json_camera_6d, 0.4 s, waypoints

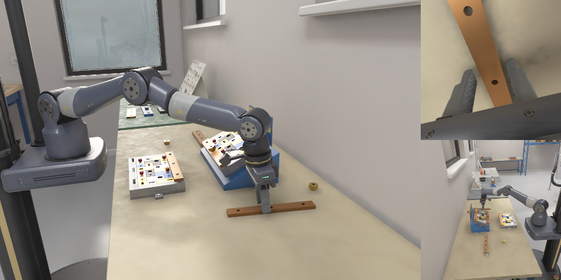R 141 170 837, 16 93 34, -13 -32 94, 40. Base. Camera 457, -3 -95 -32
{"arm": {"position": [0.141, 0.170, 0.837], "rotation": [-0.979, 0.192, -0.069, -0.129, -0.320, 0.939], "gripper": 0.040}, "base": [0.000, 0.000, 0.000]}

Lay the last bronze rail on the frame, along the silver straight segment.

{"arm": {"position": [0.141, 0.179, 0.840], "rotation": [-0.979, 0.193, -0.069, -0.129, -0.319, 0.939], "gripper": 0.038}, "base": [0.000, 0.000, 0.000]}
